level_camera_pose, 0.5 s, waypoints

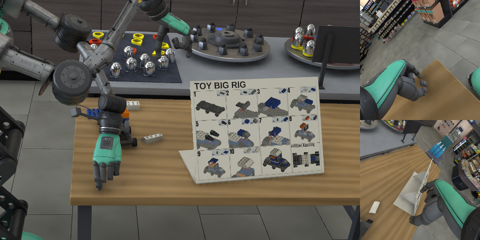R 35 625 1624, 0 100 0, 95 0 30, 50, tips 15 2 124, 15 92 125, 6 43 74, -10 40 66, -21 39 60. L -145 947 1424, 0 100 1, 2 -1 100, 15, tips 15 -26 124, 15 -69 125, 7 -44 74, -10 -40 66, -22 -39 59. Base. Camera 969, 4 46 89, 100 -8 0
R509656656500600500595500530050t500500500i500500500m500500500r500500500l500500500 L464737606500600501502499600015t500500500i500500500m500500500r500500500l500500500 B500500500

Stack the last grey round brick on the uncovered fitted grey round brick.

R509656656500600500596500530051r500500499 L464737606500600501500499600007t501493500i500505500r500501500l501500499
